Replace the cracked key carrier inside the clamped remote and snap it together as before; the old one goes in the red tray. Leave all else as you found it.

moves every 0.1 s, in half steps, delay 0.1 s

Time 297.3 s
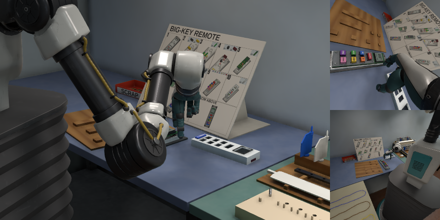C518 R515629596500600500507500600065t515508625i523588626m506588626r490540566l479539559e487604501

R588496494501570497500m500501500
R586498493499566498500
R578500495499562498500
R563504497499550498500
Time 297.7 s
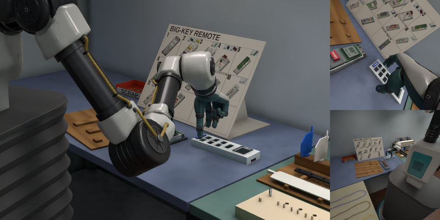C518 R532629594500600501550499587069t515505625i523589626m506589626r490540566l478539560e488604504

R545510498501536497500
R524522498499520498500
R509528500
R500522500500502500500
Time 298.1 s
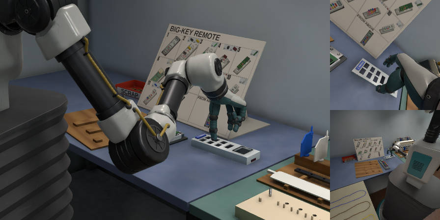C518 R541632594501600501568499574069t515504625i523589626m506589626r490540566l478539560e486606508

hold
R497500499
hold
hold
hold
